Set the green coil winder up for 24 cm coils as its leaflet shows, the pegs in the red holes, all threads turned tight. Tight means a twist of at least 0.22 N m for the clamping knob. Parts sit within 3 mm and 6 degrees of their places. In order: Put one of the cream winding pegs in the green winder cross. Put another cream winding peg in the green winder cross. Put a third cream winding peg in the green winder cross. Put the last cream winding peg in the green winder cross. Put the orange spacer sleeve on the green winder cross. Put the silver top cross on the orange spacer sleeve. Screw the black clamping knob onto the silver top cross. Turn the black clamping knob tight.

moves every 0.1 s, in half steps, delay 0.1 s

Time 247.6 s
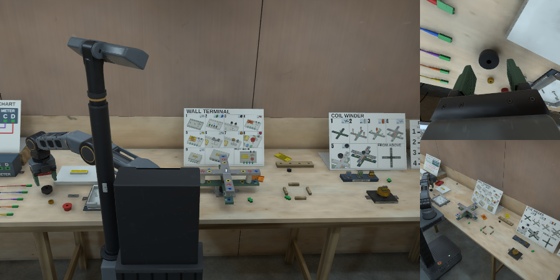C526 R324728591500600500578500562061e398664552

hold
hold
hold
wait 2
R500520500
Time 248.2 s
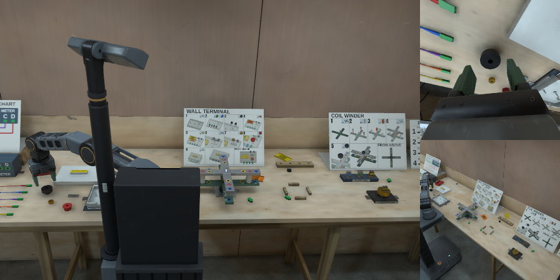C526 R324728591500600500578500562061e398663552

R501538499
R501544499
R501540499
R503534500
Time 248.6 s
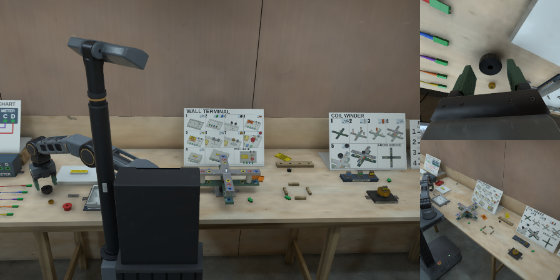C526 R324734591500600500578500562061e398666553

R501528501
R500516500
hold
hold
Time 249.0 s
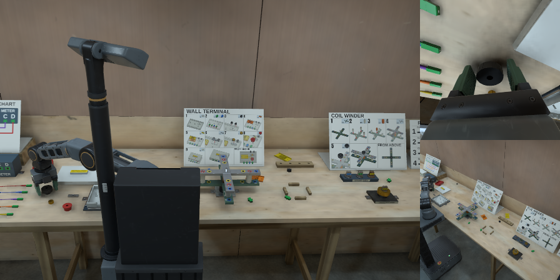C526 R324740591500600500578500562061e397669553

R500500500500500500472
hold
hold
hold
